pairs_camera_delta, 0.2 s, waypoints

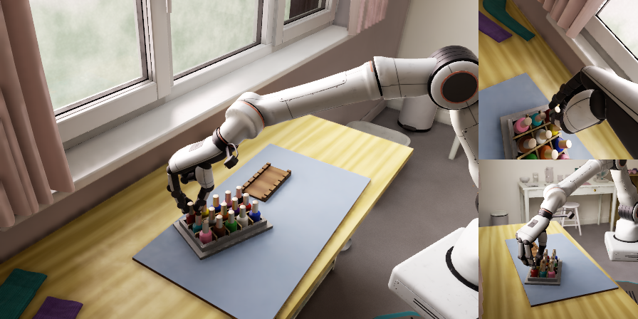R -122 113 1089, -3 84 54, -98 -13 15, 4, tips 21 51 177, 34 77 179, 8 75 177, -15 61 79, -31 60 72. Camera 782, 3 -84 -54

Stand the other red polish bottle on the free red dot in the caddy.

position x=-1 y=+4 z=+3 rotation rx=+0.0 ry=+0.0 rz=+0.0 grip=-4 thumb thumb_x=+2 thumb_y=+9 thumb_z=-2 index index_x=-3 index_y=-9 index_z=-3 middle middle_x=+0 middle_y=-1 middle_z=-1 ring ring_x=+0 ring_y=+1 ring_z=+0 little little_x=+1 little_y=+0 little_z=+0
